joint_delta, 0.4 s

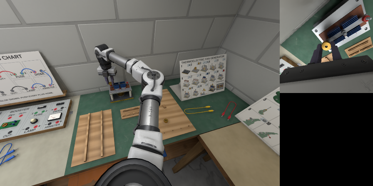R joints 24 98 -87 68 -84 96 -121, 859 107 139, -1 0 -100, -26 -97 0, 26. Torso joints 661. Base. Camera 251 -13 591, 72 -11 -69, -15 -99 0

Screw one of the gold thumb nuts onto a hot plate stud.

R501501496501502498999495
